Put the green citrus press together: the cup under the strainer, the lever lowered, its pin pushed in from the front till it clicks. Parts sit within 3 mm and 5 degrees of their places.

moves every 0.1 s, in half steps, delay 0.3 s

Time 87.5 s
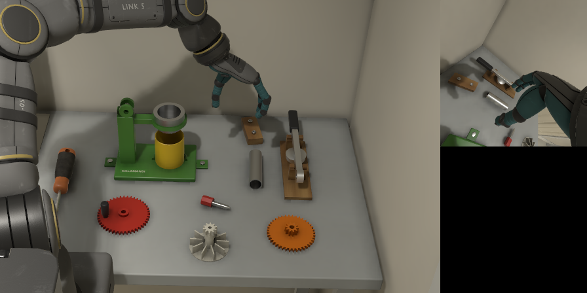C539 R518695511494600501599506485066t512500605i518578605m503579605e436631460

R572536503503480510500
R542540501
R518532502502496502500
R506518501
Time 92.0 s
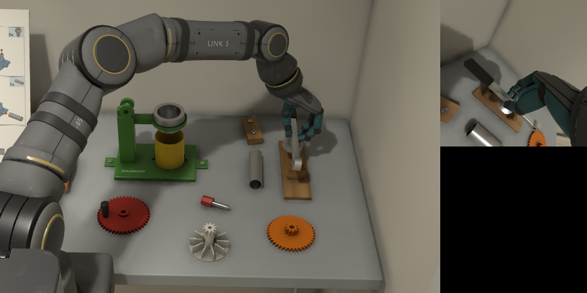C539 R537706511483599502598517496008t513529604i518549605m504549605e457639462

R437462490500546500500
R441464490500546500500
R443466491498546500500
R446470493498546500500
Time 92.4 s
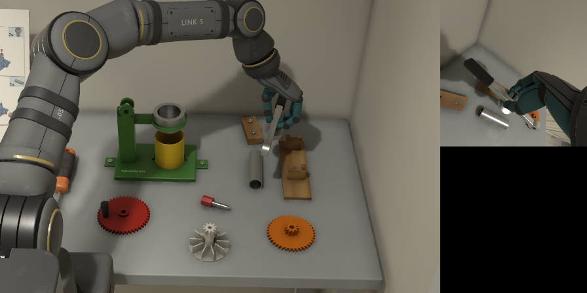C539 R526698510484599506594517471008t513529604i518549605m504549605e447636463

R448470493500546502500
R448472495500546502500
R450472494500546502500
R450474496500546500500
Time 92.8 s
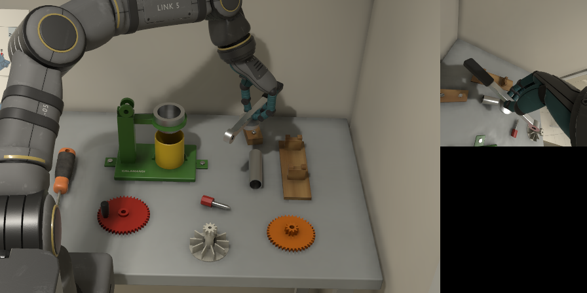C539 R516693508487599510582516445008t513529604i518549605m504549605e441635463

R450474496500546500500
R448474497500546500500
R446474497498546502500
R444476499500546502500t502513496
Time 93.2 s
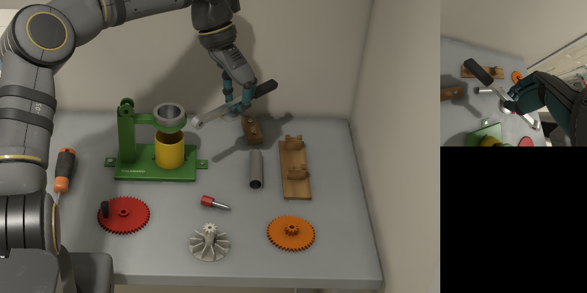C539 R508688507490599514563517425008t513529604i518549605m504549605e438635463

R441478500500546500500
R439480502500546500500
R439482504498544500500
R441488506498540502500
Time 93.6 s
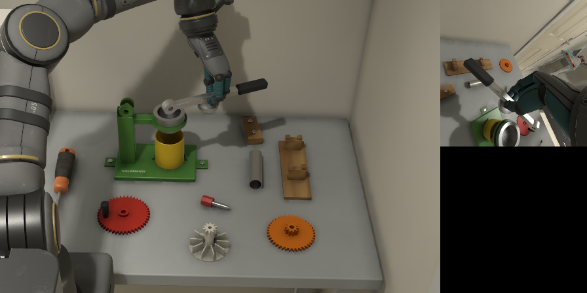C539 R498684507494599516539517410008t513529604i518549605m504549605e436634462

R451496506500532502500
R461504505500526502500
R475518503500516500500e485510504
R486528502500510500500
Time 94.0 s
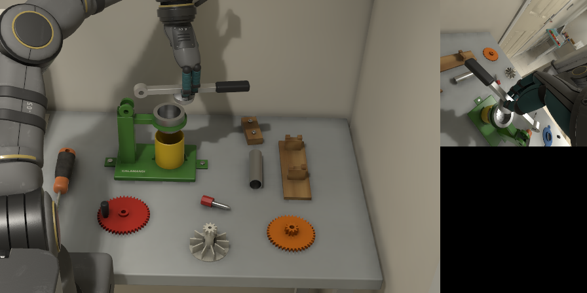C539 R487681508499599516515516402008t514529604i518549605m504549605e434635462

R496524499
R500512500
hold
hold
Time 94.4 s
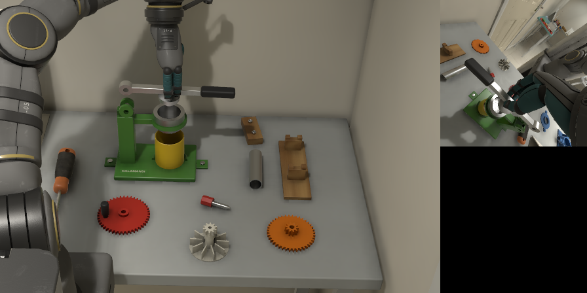C539 R483685508500599517505517401008t514529604i518549605m504549605e432636463

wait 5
R500498500498500498500
R500496500493500495500
R500496500489500494500
R502496500489500494500
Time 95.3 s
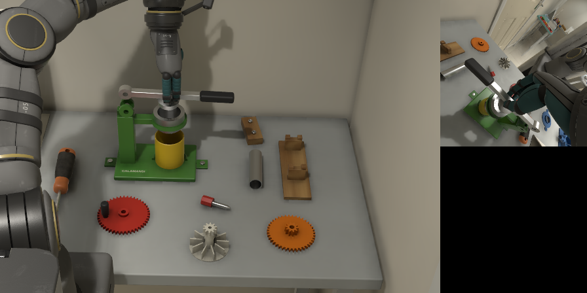C539 R483685508500599517504517401008t514529604i518549605m504549605e432637463

R502500500492500497500
R502504500
R500510500
R500512500
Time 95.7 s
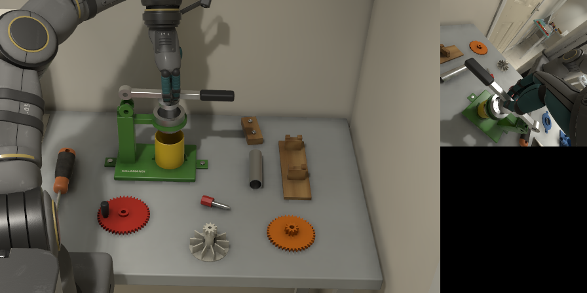C539 R483685508503599511505511401008t514529604i518549605m504549605e433639465

R500514500
R500512500
R500512500
R500512500
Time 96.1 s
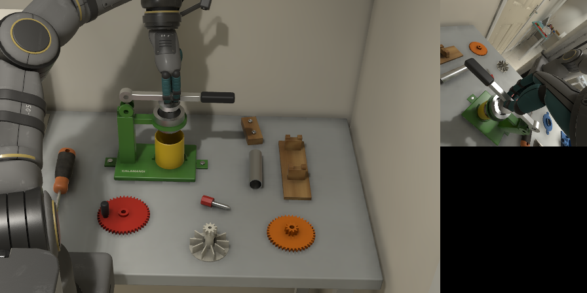C539 R483687508504599510505510401008t514529604i518549605m504549605e433640465

R502514498
R502514498
R500512500
R500512500
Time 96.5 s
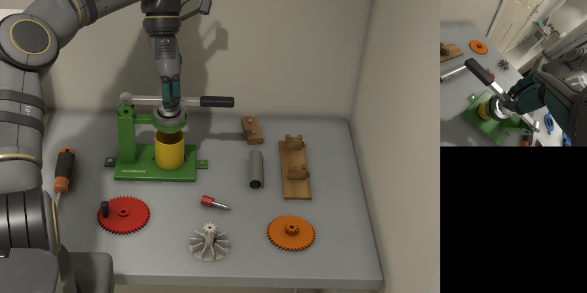C539 R483689508504599510505510401008t514529604i518549605m504549605e433640465

R500510500
R502510500
hold
hold
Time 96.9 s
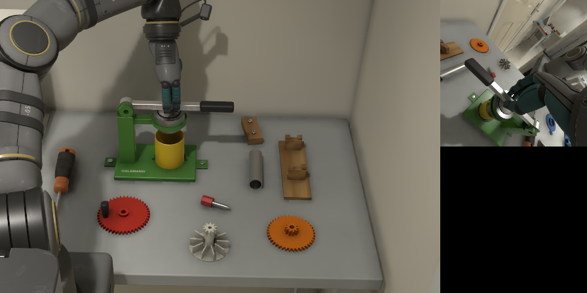C539 R483692508504599510505510401008t514529604i518549605m504549605e432641465

hold
R500500498t501509497i499493498m500496499
Rt500503499i500498499m500499499
Rt500499500i500501500m500501500
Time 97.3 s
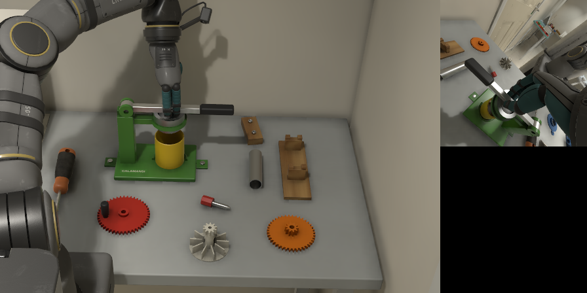C539 R483693508504599510505510401008t514529604i518549605m504549605e432641466

Rt500499500i500502500m500502500
Rt500498500i500502500m500502500
Rt500498500i500502500m500503500
Rt500494500i500506500m500506500
Rt500493500i500507500m500507500
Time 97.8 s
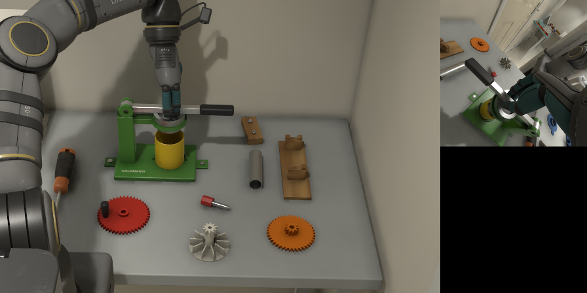C539 R483693508504599510505510401012t513527604i518552605m504551605e432641465

hold
Ri500505500
Ri499504500
hold
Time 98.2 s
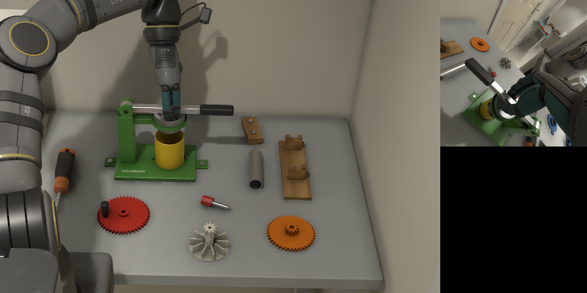C539 R483693508504599510505510401024t513521604i518557605m504558605e432641465

R502496500i499503500
R502478498
R505460495500498500500i500501500
R510460485500492498500i501498500
R517472474498484498500
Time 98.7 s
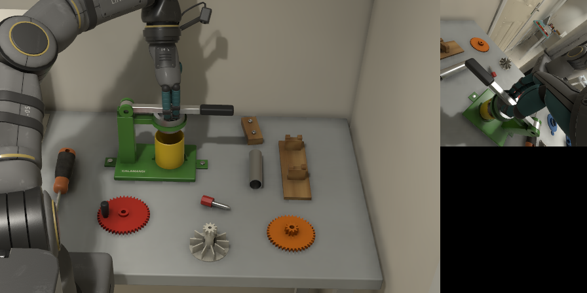C539 R483693508504599510505510401028t513520604i517561605m504559605e432641465

R527492459496474498500
R535506448497466496500
R538516442497460496500
R536520442497456496500e453476474
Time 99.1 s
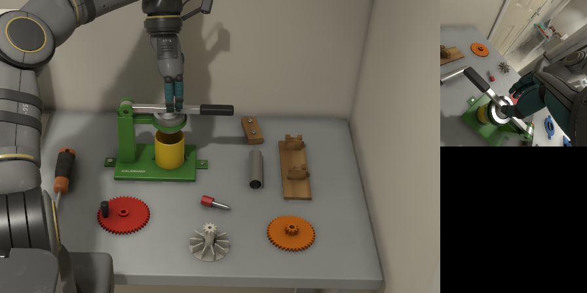C539 R485687505504599510511509401027t513520604i518560605m504559605e430637463

R533520450497454496500
R527518459497452496500
R522514469497452496500
R519512474499452496500
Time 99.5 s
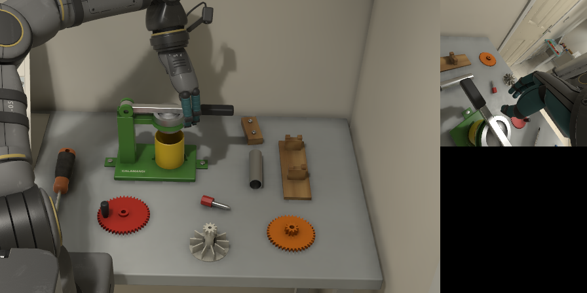C539 R492690495504600509535507407027t513520604i518559605m504559605e423632458

R515510478498452498500
R512510481498452498500
R512508483498454498500
R512508485498454498500
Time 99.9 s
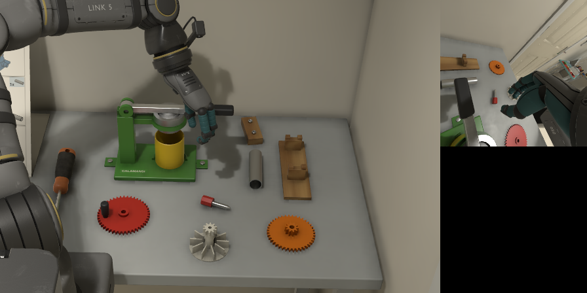C539 R496692490503600509561505421027t513520604i518559605m504559605e418627453

R510508487498454498500
R507510489498452498500
R507510491498452498500
R507510493498452498500
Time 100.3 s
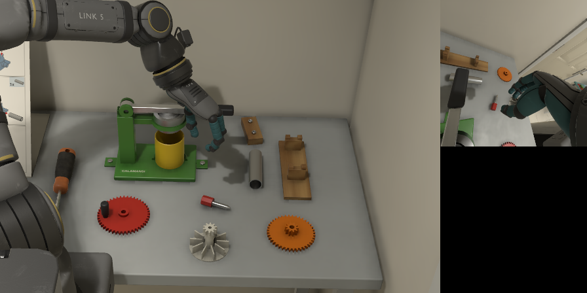C539 R498694486502600509581503442027t513520604i518559605m504559605e416622447

R505510493496454498500
R505510493498454498500
R505510495498452500500
R505510495498452500500
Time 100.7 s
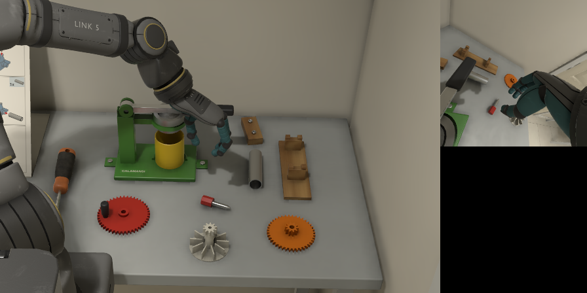C539 R499696485501600508595502468027t513520604i518559605m504559605e416617442

R502512496498452498500
R502512496498454498500
R502512496498454498500
R502512496498454500500
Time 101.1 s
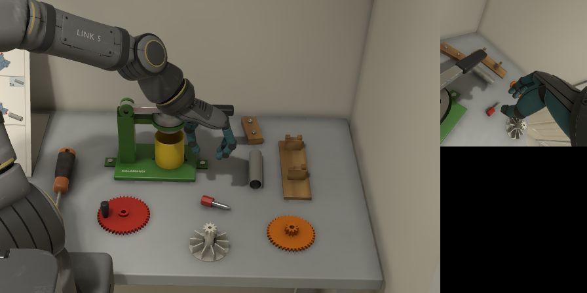C539 R499698484499600506600501497027t513520604i518559605m504559605e420612436

R500512498498452500500
R500514498498452498500
R500514498498452498500
R500514500498454500500
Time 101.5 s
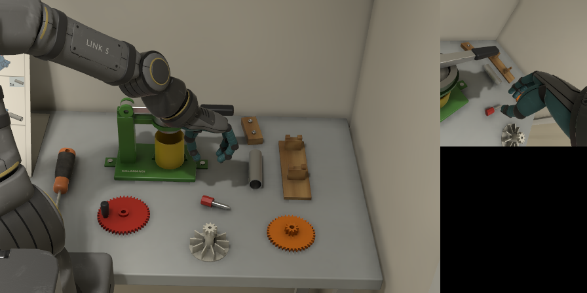C539 R499700483499600505597500525027t513520604i518559605m504559605e427607430

R500512500498456500500
R500512500498460500500
R500508500500466500500
R500504500500474500500
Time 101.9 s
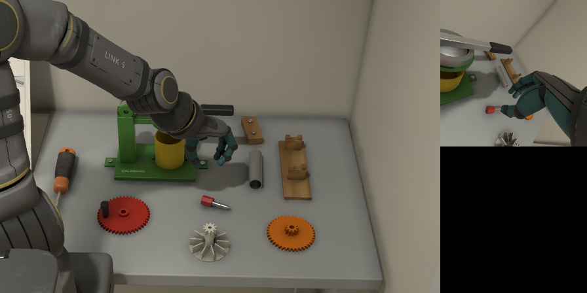C539 R499703482498600503585500552027t513520604i518559605m504559605e437604424

R500502500500480500500
R500504500500484500500
R500506500500484500500
R500504500500484500500
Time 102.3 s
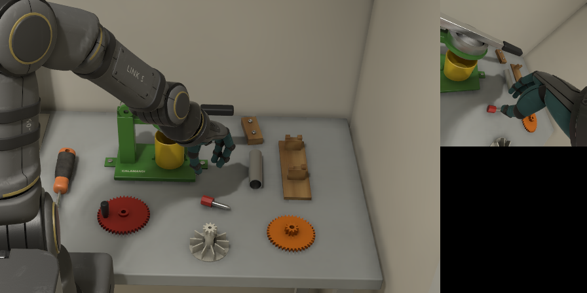C539 R499704482499600502573500568027t513520604i518559605m504559605e445603419

R498504500500484500500
R498504500500482500500
R498506502500482500500
R500504502500480500500
